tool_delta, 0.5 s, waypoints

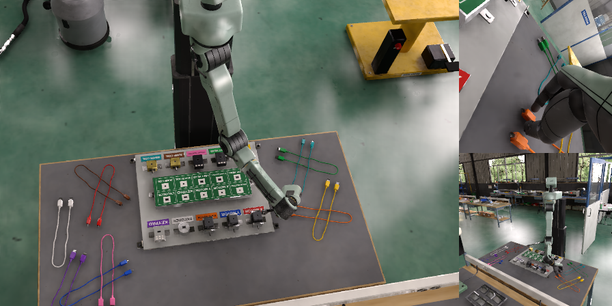R 430 1934 821, 35 94 -4, 11 0 99, 9, tips 20 37 149, 20 77 151, 8 53 90, -14 48 80. Base. Camera 2754, 7 87 48, 100 -8 0

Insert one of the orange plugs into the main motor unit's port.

R500500503501501500491t499509500i501488500m500500500r500500500
